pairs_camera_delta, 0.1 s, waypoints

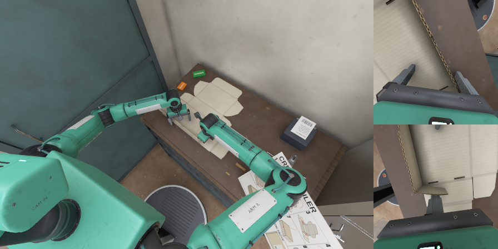R 111 72 996, 4 37 93, 68 -69 25, 0. L -39 -23 1109, 15 55 82, -98 20 5, 105. Base. Camera 1004, -14 -45 -88

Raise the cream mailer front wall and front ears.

R: position x=-13 y=-17 z=+12 rotation rx=+0.4 ry=-0.1 rz=+0.1 grip=+1 | L: position x=-2 y=+10 z=+14 rotation rx=-1.3 ry=-2.6 rz=+2.3 grip=-1 | base forward=+0 left=+0 turn_left=+0.0
